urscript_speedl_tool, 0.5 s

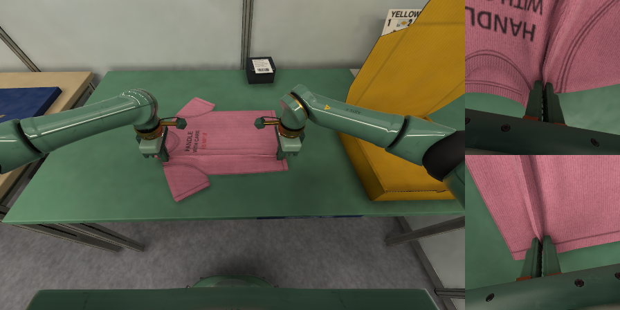R 158 488 348, 0 100 0, -3 0 100, 5. L -224 488 342, 0 100 0, 3 0 -100, 4. Base. Head 0 54. Camera 502, 0 81 58, 100 0 0

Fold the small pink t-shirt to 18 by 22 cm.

speedl(in_tool([-0.004, 0.015, -0.062, 0.00, 0.00, 0.00]), a=5) # right
rq_move(241) # right
speedl(in_tool([-0.003, -0.015, -0.063, 0.00, 0.00, 0.00]), a=5) # left
rq_move(243) # left
set_base([0.000, 0.000, 0.000])
set_head([0.00, 0.00])
